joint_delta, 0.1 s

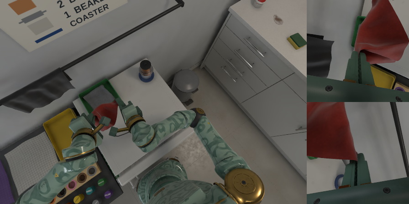R joints 62 19 -53 122 45 -123 18, 554 -77 1163, 93 3 -37, 37 -17 91, 2. L joints 98 26 -72 107 93 -105 16, 549 43 1192, 65 -21 -73, -75 0 -66, 2. Torso joints 354. Base. Camera 307 -72 1795, 25 -18 -95, -58 -82 0

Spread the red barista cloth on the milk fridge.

R522485519490564440469499 L499500499500498500500502 B500500500
